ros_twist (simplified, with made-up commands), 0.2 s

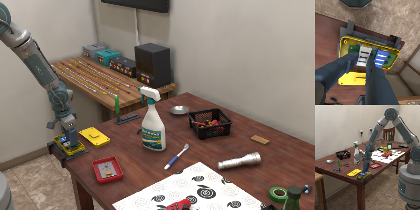R 462 -227 48, 24 3 -97, 71 67 20, 25. Base. Camera -763 -755 780, 90 11 -42, 9 -99 -5

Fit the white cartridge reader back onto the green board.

twist: {linear: {x: 0.000, y: 0.001, z: -0.006}, angular: {x: 0.00, y: 0.00, z: 0.00}}
gripper: {position: 0.016}
cmd_vel: {linear: {x: 0.000, y: 0.000}, angular: {z: 0.00}}
